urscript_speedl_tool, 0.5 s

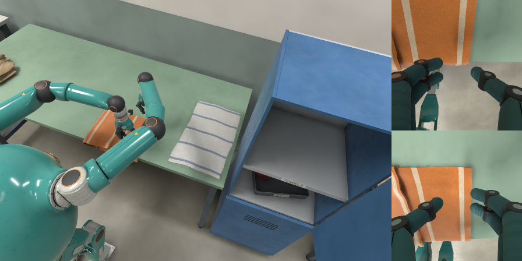R -166 999 880, -1 100 1, 95 1 -33, 38, tips 0 -28 145, 12 27 147, -12 27 146. L -237 1004 713, 13 99 -5, 94 -13 -31, 39, tips 0 29 146, 12 -28 147, -12 -27 147. Base. Camera 1911, 7 79 62, 100 -9 0

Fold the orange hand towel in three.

speedl(in_tool([0.005, 0.035, 0.123, 0.12, 0.01, 0.00]), a=5) # right
rq_move(178) # right
set_thumb([0.000, 0.000, 0.000]) # right
set_index([0.000, 0.000, 0.000]) # right
set_middle([0.000, 0.000, 0.000]) # right
speedl(in_tool([0.010, 0.033, 0.122, 0.35, -0.01, 0.00]), a=5) # left
rq_move(177) # left
set_thumb([0.000, 0.000, 0.000]) # left
set_index([0.000, 0.000, 0.000]) # left
set_middle([0.000, 0.000, 0.000]) # left
set_base([0.000, 0.000, 0.000])
